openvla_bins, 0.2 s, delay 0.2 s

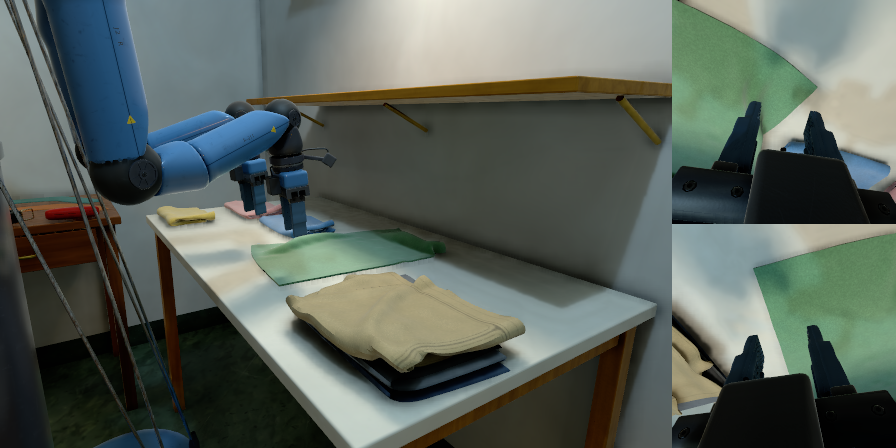R -86 6 915, 9 95 30, -42 -24 88, 45. L -205 -41 1094, 9 95 30, -65 -17 74, 45. Base. Camera 350, 0 -97 -25

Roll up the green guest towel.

128 128 128 128 128 128 122 128 128 128 128 128 128 121 128 128 128
